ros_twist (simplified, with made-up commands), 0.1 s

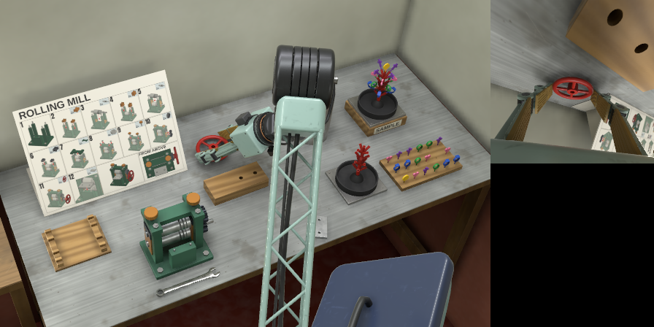R -272 -863 29, 33 -63 -71, 88 47 0, 103. Base. Camera 411 469 1611, -34 -58 -74, -88 47 4

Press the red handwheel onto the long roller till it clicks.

twist: {linear: {x: 0.000, y: 0.000, z: 0.000}, angular: {x: 0.00, y: 0.00, z: 0.00}}
gripper: {position: 0.093}
cmd_vel: {linear: {x: 0.000, y: 0.000}, angular: {z: 0.00}}
